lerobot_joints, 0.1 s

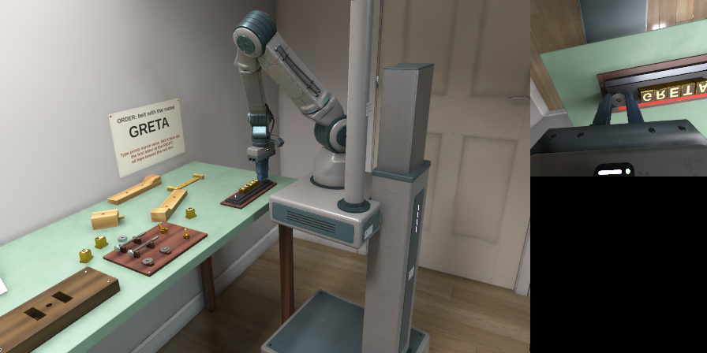R joints -57 37 -62 144 65 36 118, 357 11 38, 0 0 -100, -3 100 0, 23. Torso joints 492. Base. Camera -496 1050 545, 59 -73 -35, -79 -62 -4
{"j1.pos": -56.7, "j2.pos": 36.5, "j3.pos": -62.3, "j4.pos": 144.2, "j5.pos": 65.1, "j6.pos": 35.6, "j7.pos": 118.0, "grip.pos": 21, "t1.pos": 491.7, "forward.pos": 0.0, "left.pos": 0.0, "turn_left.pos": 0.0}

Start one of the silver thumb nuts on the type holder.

{"j1.pos": -58.6, "j2.pos": 39.7, "j3.pos": -65.1, "j4.pos": 144.3, "j5.pos": 68.4, "j6.pos": 38.6, "j7.pos": 134.1, "grip.pos": 0, "t1.pos": 491.9, "forward.pos": 0.2, "left.pos": 0.0, "turn_left.pos": 0.0}
